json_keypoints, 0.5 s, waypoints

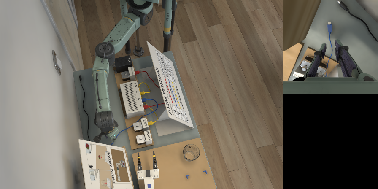R 912 16 86, 1 -1 -100, -50 -86 0, 27. Base. Camera 1286 298 1504, -40 -12 -91, -24 97 -2
{"arm": {"points": [910.8, 17.0, 205.8, 923.7, 36.7, 85.8, 900.0, -4.0, 85.8]}, "base": [0.0, 0.0, 0.000]}

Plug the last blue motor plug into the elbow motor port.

{"arm": {"points": [931.6, 8.9, 182.8, 946.6, 27.7, 62.9, 925.2, -14.2, 62.9]}}
